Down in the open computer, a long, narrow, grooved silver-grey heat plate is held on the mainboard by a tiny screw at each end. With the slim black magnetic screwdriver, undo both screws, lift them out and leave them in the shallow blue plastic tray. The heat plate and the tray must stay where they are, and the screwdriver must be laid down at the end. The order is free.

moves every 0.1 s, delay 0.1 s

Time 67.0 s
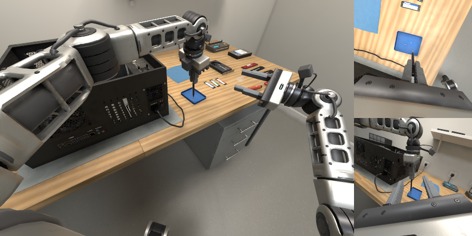C546 R552561354416500555547449572050e585587258 L519580380511597523562512422008e459529320

L502501497495502496500
L500501499493502494500
L499501501493502494500
L499501501494502496500
L501500499496501497500
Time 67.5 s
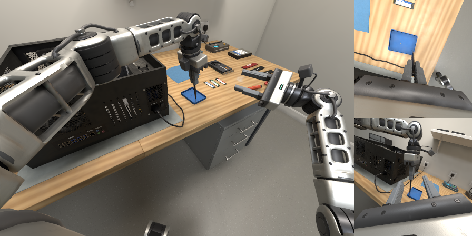C546 R552561354416500555547449572050e585587258 L519580380519597514560500420008e459530320

L501498499
L500496500499500500500
L500496500
L501497499
L502498497
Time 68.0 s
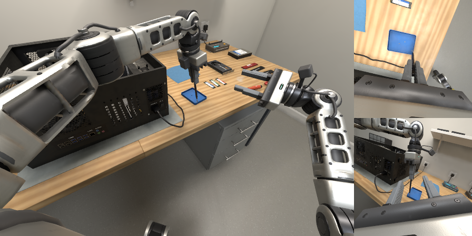C546 R551561354416500555547449572050e585587258 L519579379521597509559495419008e461530319

L503499495
L503498495
L503496496
L503493497
L502491498
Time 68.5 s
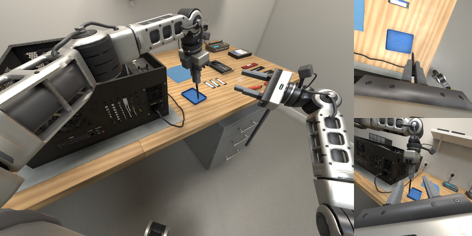C546 R552561354416500555547449572050e585587258 L521578377521597509559495419008e460530319

L501493499
hold
hold
hold
L495489500501500500500
L488476500502500500500
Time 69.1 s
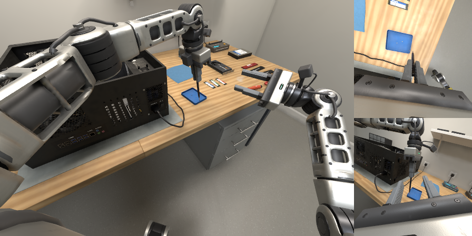C546 R552561354416500555547449572050e585587258 L521575377521597509559495419008e460528319

L481462498505502501500
L477453496508505503500
L475450493512512505500e468470497
L476450492514519508500e471471494
L476451493513522510500
